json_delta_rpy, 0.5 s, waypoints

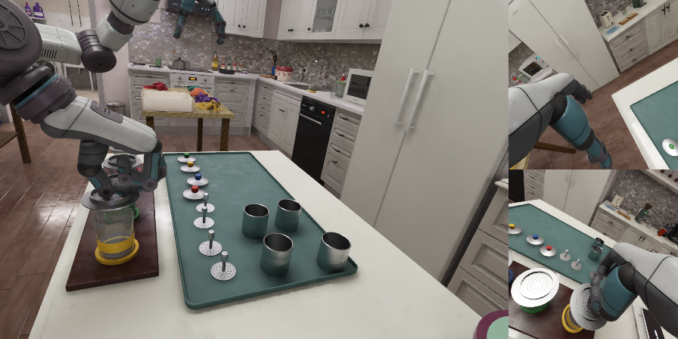R 596 -370 120, 6 11 -99, 100 -4 5, 0, tips 24 49 133, 28 66 136, 9 56 79. L 818 189 384, 0 0 -100, -100 0 0, 119, tips 22 14 152, 30 -130 154, 6 -130 154. Camera 607 -798 353, 39 83 -39, 92 -38 11

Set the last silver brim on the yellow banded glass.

{"right": {"position": {"x": 0.3, "y": 0.7, "z": -27.1}, "rotation": {"roll": 0.2, "pitch": -0.2, "yaw": 0.0}, "thumb": {"thumb_x": 1.0, "thumb_y": 3.1, "thumb_z": -1.2}, "index": {"index_x": 1.0, "index_y": -5.0, "index_z": -3.0}, "middle": {"middle_x": 0.0, "middle_y": 0.0, "middle_z": -0.5}}, "left": {"position": {"x": 0.1, "y": 0.3, "z": -0.4}, "rotation": {"roll": -0.1, "pitch": 0.1, "yaw": 0.1}}}
